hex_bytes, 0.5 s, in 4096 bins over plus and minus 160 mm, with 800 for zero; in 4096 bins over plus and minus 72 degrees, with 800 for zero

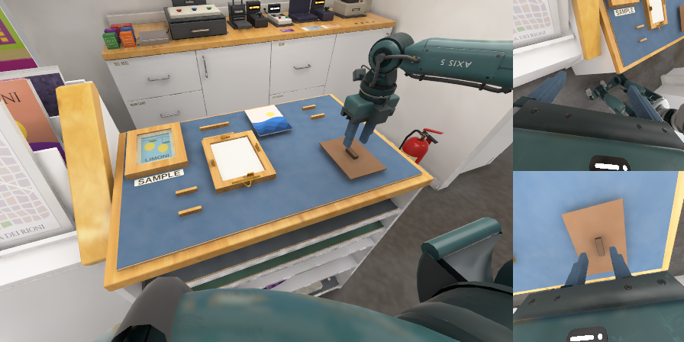R 255 364 463, 0 100 0, 94 0 34, 40. L -487 256 121, 45 81 38, 89 -36 -28, 110. Base. Head -20 46. Camera 440, 0 72 70, 100 0 0

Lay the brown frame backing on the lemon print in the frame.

7E881B9BB7F87EF7FCA40800800800800800800000800800800800800
